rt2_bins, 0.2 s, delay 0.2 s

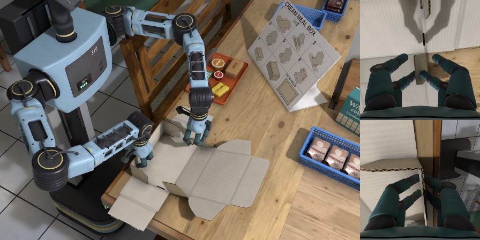R 371 -103 35, -9 1 -100, -99 9 9, 0, tips 18 -6 130, 19 7 130, -19 10 131, -19 -2 130. L 524 60 74, 1 0 -100, 10 100 0, 46, tips 18 31 131, 19 -31 131, -19 -8 128, -19 7 127. Base. Camera 850 -695 1139, -31 57 -76, 88 48 1

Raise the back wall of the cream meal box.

0 128 128 128 128 128 128 255 128 128 128 128 128 128 128 128 128 128 128 128 118 129 121 128 128 128 150 128 128 128 128 128 128 128 128 128 128 128 128 128 128 128
